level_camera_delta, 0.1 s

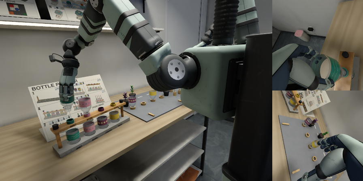R 371 85 902, 0 100 1, -96 -1 28, 81, tips 13 -10 103, 18 89 104, 3 90 105, -11 90 102. L -297 166 555, -18 96 22, -15 -25 96, 49, tips 13 -7 105, 20 -68 105, 5 -68 105, -8 -31 53. Base. Camera 1218, -2 28 96, 100 5 0

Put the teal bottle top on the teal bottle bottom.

R500500500500500500500 L498526499501488501485t501485499i499507500m500506499r500500500 B500500500
